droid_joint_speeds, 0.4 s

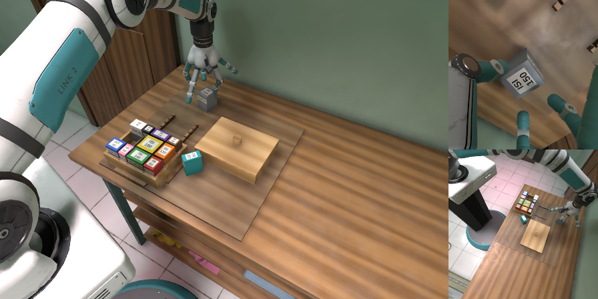R joints -25 66 54 0 60 -65, 702 303 108, -1 0 -100, -1 100 0, 68, tips 0 -42 147, 113 -37 129, 25 34 147, -25 34 146, -113 -37 129. Torso joints 752. Base. Camera 149 -304 685, 48 46 -75, 68 -73 -1

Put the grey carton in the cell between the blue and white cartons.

[0.00, 0.06, -0.02, -0.01, -0.05, 0.02, 0.62, 0.000, 0.011, 0.000, 0.000, 0.000, 0.000, -0.006, -0.009, 0.000, 0.005, -0.008, 0.000, 0.000, 0.000, 0.000, 0.000, 0.000, 0.000, 0.000]
